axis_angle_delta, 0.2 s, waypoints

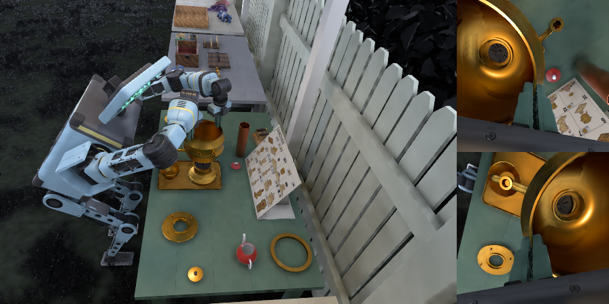R 468 -39 304, 1 1 -100, 80 60 1, 3. L 605 64 304, 0 0 -100, 80 60 0, 3. Base. Camera 468 -1080 1155, 13 73 -67, 99 -9 9

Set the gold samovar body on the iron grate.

right position: -0.4 -1.1 -0.1; rotation: -0.12 0.15 -0.98 2.5; gripper: 0.0
left position: 0.1 -1.7 -0.1; rotation: 0.00 0.00 -1.00 3.0; gripper: 0.0
base: 0.0 0.0 0.0
